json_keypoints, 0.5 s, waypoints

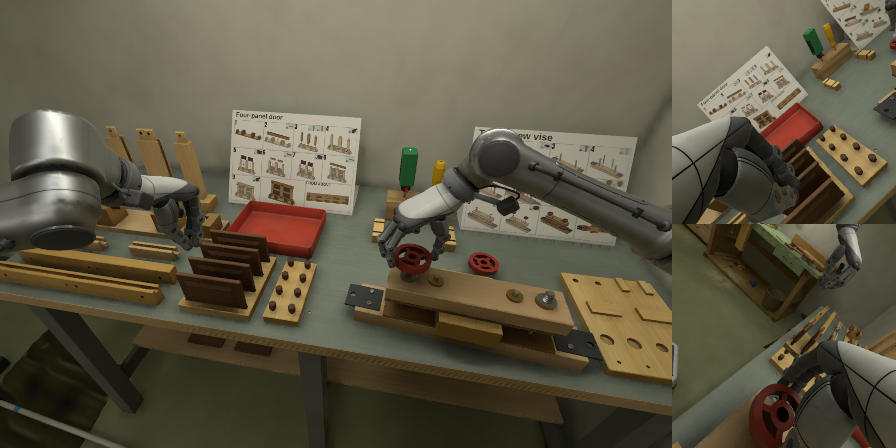R 595 -158 985, 0 -1 -100, -1 100 -1, 67, tips 12 8 134, 26 90 135, 7 91 136, -11 46 62. L 573 240 1053, 0 0 -100, -94 34 0, 0, tips 18 -45 134, 26 -55 135, 6 -53 135, -11 -45 65. Base. Head -1 37. Camera 142 -1 1414, 79 -2 -61, -2 -100 0
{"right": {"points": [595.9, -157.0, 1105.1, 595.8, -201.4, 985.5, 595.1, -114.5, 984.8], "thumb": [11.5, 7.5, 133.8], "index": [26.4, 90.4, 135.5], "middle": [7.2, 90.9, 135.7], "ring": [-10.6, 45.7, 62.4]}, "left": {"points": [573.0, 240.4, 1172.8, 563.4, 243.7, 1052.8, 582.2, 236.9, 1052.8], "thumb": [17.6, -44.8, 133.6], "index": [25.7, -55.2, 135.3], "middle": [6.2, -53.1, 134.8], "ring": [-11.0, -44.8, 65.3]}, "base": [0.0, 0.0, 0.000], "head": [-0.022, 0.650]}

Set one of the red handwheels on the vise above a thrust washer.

{"right": {"points": [594.3, -158.9, 1104.1, 563.0, -173.3, 983.9, 626.7, -144.0, 984.3], "thumb": [12.5, 20.5, 133.8], "index": [25.4, 83.4, 135.5], "middle": [6.2, 82.9, 134.7], "ring": [-10.7, 44.3, 63.9]}, "left": {"points": [573.2, 240.2, 1172.7, 563.6, 243.6, 1052.8, 582.4, 236.8, 1052.7], "thumb": [18.0, -47.7, 132.6], "index": [25.1, -53.4, 134.4], "middle": [6.1, -53.2, 134.3], "ring": [-11.0, -45.1, 65.3]}, "head": [-0.025, 0.650]}
